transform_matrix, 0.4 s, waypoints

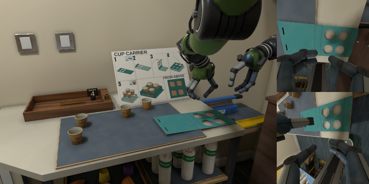R 460 -196 998, 7 53 -84, -11 -84 -54, 32, tips 0 -25 145, 12 24 147, -12 24 147. L 539 -99 934, 0 0 -100, -13 -99 0, 25, tips 0 21 129, 12 -20 131, -12 -20 131. Base. Camera -49 443 1257, 85 -38 -36, -41 -91 -2
right matrix: 0.992 -0.108 0.066 0.460 -0.126 -0.836 0.534 -0.196 -0.002 -0.538 -0.843 0.998; gripper: 0.032; thumb: 0.000 -0.025 0.145; index: 0.012 0.024 0.147; middle: -0.012 0.024 0.147
left matrix: 0.992 -0.128 -0.004 0.539 -0.128 -0.992 0.002 -0.099 -0.004 -0.001 -1.000 0.934; gripper: 0.025; thumb: 0.000 0.021 0.129; index: 0.012 -0.020 0.131; middle: -0.012 -0.020 0.131
base: 0.000 0.000 0.000

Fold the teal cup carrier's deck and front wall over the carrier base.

right matrix: 0.992 -0.107 0.066 0.457 -0.126 -0.837 0.533 -0.194 -0.002 -0.537 -0.843 0.999; thumb: 0.000 -0.025 0.146
left matrix: 0.992 -0.128 -0.003 0.537 -0.128 -0.992 0.001 -0.097 -0.003 0.000 -1.000 0.935; thumb: 0.000 0.022 0.129; index: 0.012 -0.021 0.131; middle: -0.012 -0.021 0.131
base: 0.033 -0.058 0.000
